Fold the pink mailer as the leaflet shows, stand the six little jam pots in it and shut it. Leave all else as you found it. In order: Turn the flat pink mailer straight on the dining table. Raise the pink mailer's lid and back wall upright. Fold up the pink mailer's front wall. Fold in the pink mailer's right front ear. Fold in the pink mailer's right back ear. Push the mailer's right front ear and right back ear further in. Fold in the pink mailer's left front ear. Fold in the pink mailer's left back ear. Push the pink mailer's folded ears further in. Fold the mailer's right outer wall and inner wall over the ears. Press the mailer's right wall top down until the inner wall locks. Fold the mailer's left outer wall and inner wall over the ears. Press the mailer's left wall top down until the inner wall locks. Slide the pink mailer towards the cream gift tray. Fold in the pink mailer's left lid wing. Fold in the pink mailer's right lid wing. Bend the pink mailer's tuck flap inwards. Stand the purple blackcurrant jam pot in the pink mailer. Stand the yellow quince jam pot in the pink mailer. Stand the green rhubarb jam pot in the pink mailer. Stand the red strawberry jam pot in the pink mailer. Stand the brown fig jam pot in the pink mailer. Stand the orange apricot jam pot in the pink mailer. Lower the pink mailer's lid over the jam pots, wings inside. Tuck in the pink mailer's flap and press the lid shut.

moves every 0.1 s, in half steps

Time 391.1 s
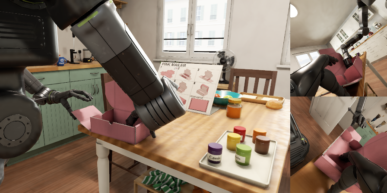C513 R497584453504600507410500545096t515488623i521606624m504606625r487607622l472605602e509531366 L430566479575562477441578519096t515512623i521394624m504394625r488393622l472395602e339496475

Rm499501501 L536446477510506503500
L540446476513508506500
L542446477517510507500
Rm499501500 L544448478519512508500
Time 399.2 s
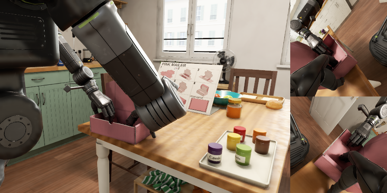C513 R497584453503600507410500544096t515488623i521606624m504607625r487607622l472605602e509532366 L453581477509598515421498561035t516471624i521419625m504422625r487429622l472438610e385471488

L495496503t499497500l500499500
Lt500497500
Rm500497500 L498496499t500497500
L500496500t500497500
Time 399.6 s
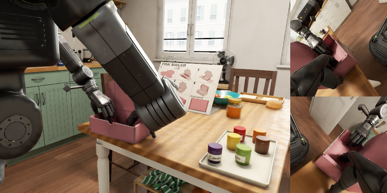C513 R497584453503600507410500544096t515488623i521606624m504608625r487607622l472605602e509532366 L453581477509599515421498561032t515467624i521419625m504422625r487428622l472436610e384471488

Rm500496500 Lt500497500
Rm500496501 L500496500t500497500r500502499
L498496499t500497500
Rm500496501 Lt500497500
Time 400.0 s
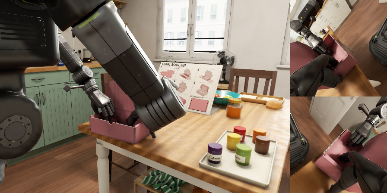C513 R497584453503600507410500545096t515488623i521606624m504608625r487607622l472605602e509532366 L453580477509599515421498561029t515464624i521419625m504422625r487428622l472437610e384470488

Rm500495501 Lt500501500r500498500l500494500
Lt501488495i499508499m500504499l500487500
Rm501495501 Lt503475488i499516498m500508498
Lt504467482i499521496m500511497r500501499
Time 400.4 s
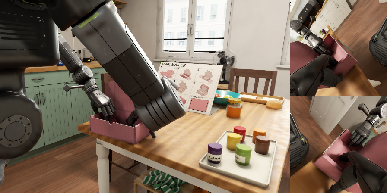C513 R497584453503600507410500544096t515488623i521606624m504606625r487607622l472605602e509532366 L452581478509599515421498561020t516459622i521422625m504425624r487426622l472425610e384470488

Lt503475487i500515497m500508498r500502499l500500499
Rm500497502 Lt501482492i500512498m500506499r500503499l500500499
Ll500501500
Lr500501500
Lr500501500l500502500
hold
Rm500498500
hold
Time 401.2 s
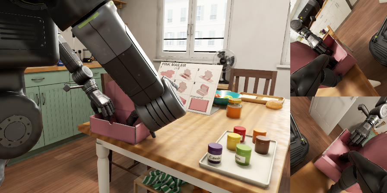C513 R497584453503600507410500545096t515488623i521606624m504606625r487607622l472605602e509532366 L452580478509599515421498561019t516458622i521423625m504426625r487429621l473427609e384471488

Ll500499500
hold
Rm500498501
hold
Rm500499501
Lt501480491i500513498m501506499
Lt502475487i500516497m501507498r500501500
hold
Rm500499500 Lt501480491i500512498m500506499
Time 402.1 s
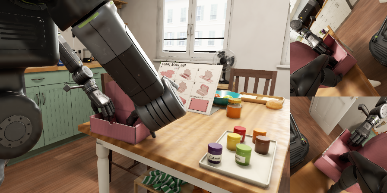C513 R497584453503600507410500545096t515488623i521606624m504606626r487607622l472605602e509532366 L452580478509599515421498561018t516458622i521424625m504426624r487429621l473426609e384471488

Lt501477489i500514498
Lt502473486i500516497m500507498l500501500
Lt502472485i499517496m500508497
Rm500500501 Lt502472485i499518496m500509497r500503500l500502500
Ll500501500
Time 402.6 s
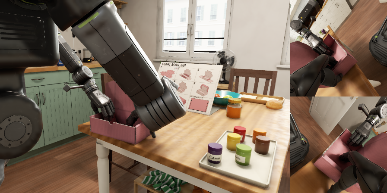C513 R497584453503600507410500545096t515488623i521606624m504606625r487607622l472605602e509532366 L452580478509599515421498561017t516458622i521425625m504427624r487430621l473427609e384471488

Lr500501500
Lr500498500
hold
Lt503473486r500501500l500501500
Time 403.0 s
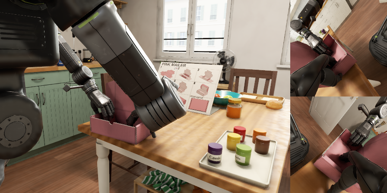C513 R497584453503600507410500545096t515488623i521606624m504605626r487607622l472605602e509532366 L452581478509599515421498561013t515456622i521427625m504429624r487429621l473427609e384471488

Lr501504499
Rt499501500m500502500 L503496497
Li500515496m501507498r500503500l500502500
Lt502475487
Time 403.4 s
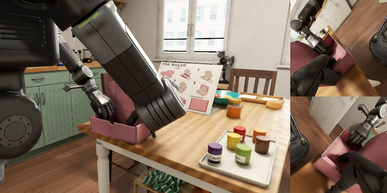C513 R497584453503600507410500545096t515488623i521606624m504605626r487607622l472605602e509532366 L452581478509599515421498561009t515453621i521429624m504431623r488433621l473429609e384471488

Rm499503500 Li500514497m500506499r500501500
Li499513497m500505499r500499500l500501500
Rm499504500 Lm500506499r500501500l500502500
Rt501500500 Lt502477488i499514496r500503499
Rm500504499 L503492497
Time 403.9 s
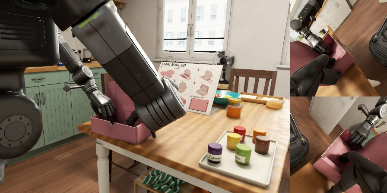C513 R497584453503600507410500545096t514488623i521606624m504605626r487607622l472605602e509532366 L452581478509599515421498561004t515451621i521432624m504433624r488434621l473431609e384471488

Rm500504499 L503490497t503476487i500514496m500506498
Lt503475487i500515496m500507498r500502500l500502500
Rt500502500
Lr500503500
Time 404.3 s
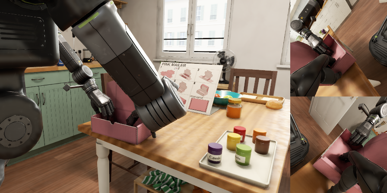C513 R497584453503600507411500545096t515489623i521606624m503608624r487607622l472605602e509532366 L452580478509599515421498561004t515451622i521432625m504433624r487435621l473433609e384470488

Rt500502500m500502501 Lt503474486m500508497
Rt500502500m501501501
Rt500503501
Rt500503501
R499504498
hold
Rm501500501
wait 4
Rm500499500
Rt500499500 Lt503475486r501504499
hold
hold
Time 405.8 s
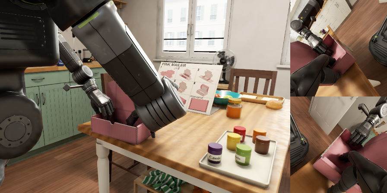C513 R497584453503600507411500545096t516491623i521606624m504607625r487607622l472605602e509532366 L452580478509599515421498561004t515451622i521432625m504433624r488435621l473433609e384470488

Rt500501500
hold
hold
hold
Rm501499501
Rm501498501
hold
Lt503476487i499516495m500507498r500504498
hold
hold
hold
Rm500498501
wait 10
Rm501497501
Lt503477488i500516495r500505498
hold
hold
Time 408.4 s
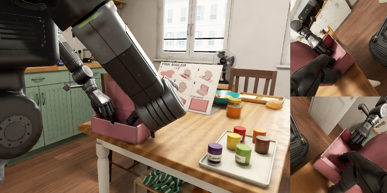C513 R497584453503600507411500545096t516492623i521606624m504607625r487607622l472605602e509532366 L452580478509599515421498561004t515452623i521432625m504434624r487436621l473433609e384470488

Lt503476487m501508497l500502500
hold
hold
Ll500499500
hold
hold
hold
hold
hold
hold
hold
hold
hold
hold
hold
Rm500497501
hold
hold
hold
hold
hold
hold
hold
hold
hold
hold
hold
hold
hold
hold
Rm501496501
hold
hold
hold
hold
hold
hold
hold
hold
Lm500508497r501505498l500501500
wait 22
R497480495
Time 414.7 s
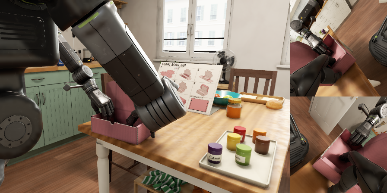C513 R497584453503600507411500545096t516492623i521606624m504606625r487607622l472605602e509532366 L452580478509599515421498561004t515452623i521432625m504434624r488436620l473435609e384470488

R498454493
R496426493m500499500 L501498496
R496416491500502500500t499498500m499503499
R491416489503506503500t499496500e512494489 Lt502482492i500513496m500506498l499499500
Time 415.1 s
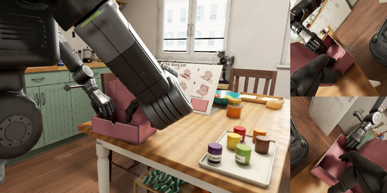C513 R496571451504600507411500545096t515490623i521606624m504605626r487607622l472605602e512530364 L453580477509599515421498561004t515452623i521432625m504434624r488436620l473435609e384470488

R487426488507512506500 L501500498t501485493i500511496m500505498r500504498
R477448485512520510500t500498500 Li500511497
R473468486515526513500 Lt501484493
R472482483516530515500
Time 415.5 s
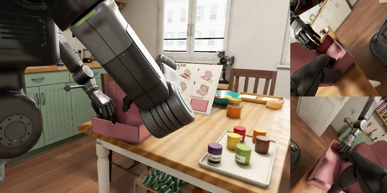C513 R492562449499599515418491557096t515487623i521606624m504606625r487607622l472605602e512532358 L453580477509599515421498561004t516452623i522432625m504434624r488437620l472434609e385470488

R469484485518532516500
R470486483520532516500
R470486483520532516500
R472486483518532516500
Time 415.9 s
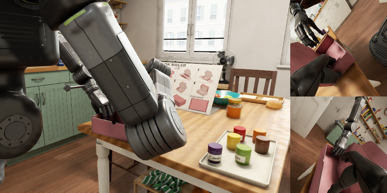C513 R486559447493596528434474571096t515488623i521606624m504606625r487607622l472605602e506538345 L453580477509599515421498561004t516452623i522432625m504434624r488437620l472434609e385470488

R469484485518532516500
R469484485519532514500
R471486485517528513500
R480490490512518508500
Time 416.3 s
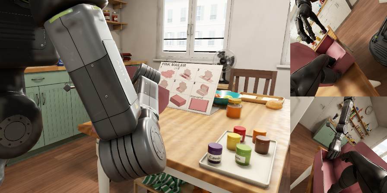C513 R481556445491591540452460578096t515488623i521606624m504606625r487607622l472605602e496543335 L453580477509599515421498561004t516452623i522432625m504434624r488437620l472434609e385470488

R491496495505508504500
hold
L500498500
hold
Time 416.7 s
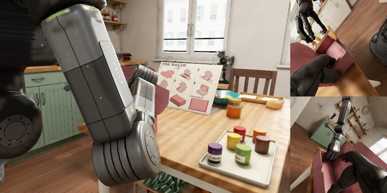C513 R480556445491590542454459579096t515488623i521606624m504606625r487607622l472605602e493544333 L453580477509599515421498561004t516452623i522432625m504434624r488437620l472434609e385470488

Rt505503501i500503499m500501500
Rt534524502i501511495m500508499r500503499
Rt556554489i503524486m500519496r499512496l498504498
Rt551579469i505531477m501533487r497527486l494509493
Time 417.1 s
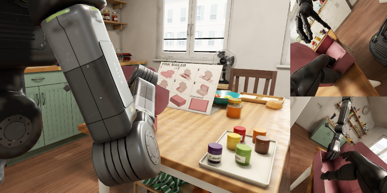C513 R480556445491590542454459579082t563525619i523622617m504621623r486616619l471606601e493544333 L453580477509599515421498561004t516452623i522432625m504434624r488437620l472434609e385470488

Rt514586454i504527478m501533483r496530480l490516485
Rt485563463i503515485m500524484r497519486l491515485
Rm500512490r498510491l494510489
Rt487509497i499499501m500503496l497504495
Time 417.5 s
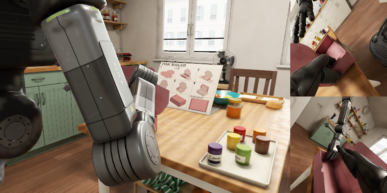C513 R480556445491590542454459579030t561601576i526640602m504652604r483642601l461620589e494544333 L453580477509599515421498561004t516452623i522432625m504434624r488437620l472434609e385470488

Rt496494506i494479516m499478515r500494505
Rt494479512i490448526m499428518r502450521l501480512
Rt484466511i493424519m501401484r506410500l510440510
Rt471458500i498440505m503424455r507414460l516423481
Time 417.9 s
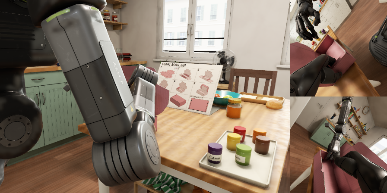C513 R480556445491590542454459579000t546575589i516572629m505558608r487565613l468574604e494544333 L453580477509599515421498561004t516452623i522432625m504434624r488437620l472434609e385470488

Rt473465493i500468497m502468456r504454447l512446460
Rt482478493i500490498m501494480l508483465
Rt491489496i500496499m500499494l503499484
Rt496495498i500496499m500500498r500500497l501500494
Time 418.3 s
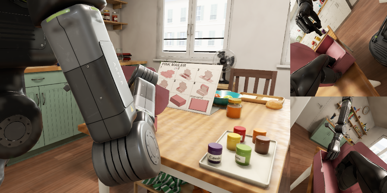C513 R480556445491590542454459579000t523546581i517552626m506543575r490540567l477539562e494544333 L453580477509599515421498561004t516452623i522432625m504434624r488437620l472434609e385470488

R489498503505504504500i501495499
R465500513512510510500
R439504522518516518500
R423506529521520521500
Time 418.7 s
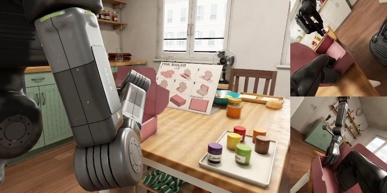C513 R473557448487586549463450578000t522544580i518547624m506544575r490540566l478538560e486547332 L453580477509599515421498561004t516452623i522432625m504434624r488437620l472434609e385470488

R418510532521520521500 Li499512496r500502499
R417510536522520519500e398514501
R424514540516516515500e416508511
R435518543510510509500
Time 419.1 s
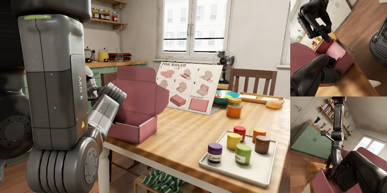C513 R457559456484578561479437575000t522544580i518547624m506544575r490540566l478538560e467550333 L453580477509598515421498561004t516452623i521432624m504434624r488436620l472434609e385470488

R450520542
R463520535
R475520528502500501500
R487522523
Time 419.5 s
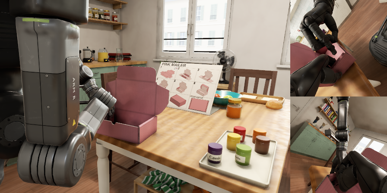C513 R450563463484577562480436574000t522544580i518547624m506544575r490540566l478538560e460550338 L453580478509598515421498561004t516452623i521432624m504434624r488436620l472434609e385470488

R497520516
hold
hold
R501498498
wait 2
R505500497500498500500
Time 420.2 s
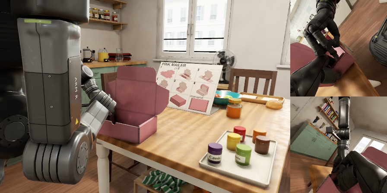C513 R450566465484577562480436574000t522544580i518547624m506544575r490540566l478538560e461550340 L453580477509599515421498561004t516452623i521432624m504434624r488436620l472434609e385470488

R507504496500496500500
R507506496500494500500
R507506496500494500500
R505506497e527500502
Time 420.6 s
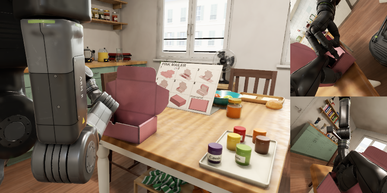C513 R451567464482577562478436573000t522544580i518547624m506544575r490540566l478538560e465550340 L453580477509599515421498561004t516452623i521432624m504434624r488436620l472434609e385470488

R502506499
R501506498
R501504498m500500499 Lt500483492i500513496
R501504498 Lt500479489i500515495m500507497r501503499
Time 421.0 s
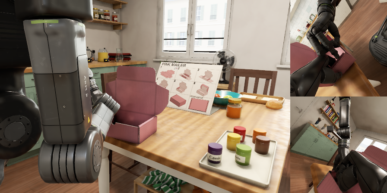C513 R451568464482576562478436573000t522544580i518547624m506544575r490540566l478538560e467550340 L453580478509599515421498561004t516452623i521432624m504434624r488436620l472434609e385470488

Ri499501500 Lt501476487i500517494
Lt501475486i499518494m500508497
Ri499502501
hold
hold
